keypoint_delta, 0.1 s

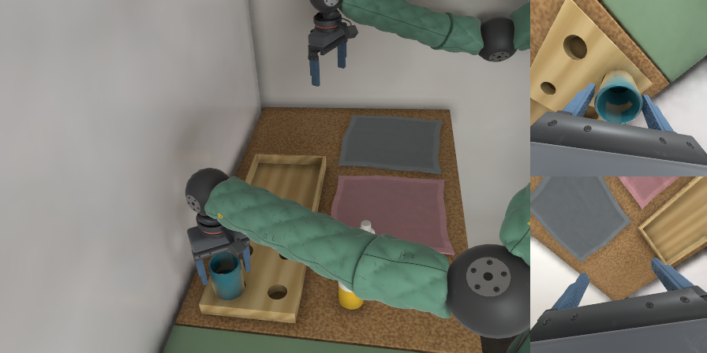R 107 631 1298, 0 100 0, -64 0 -77, 110. L -162 795 761, -1 100 0, -95 -1 -32, 80. Base. Camera 875, -6 59 80, 99 10 0

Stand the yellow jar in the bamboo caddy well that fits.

R500500500501499500501499500 L500470499500501501500501501
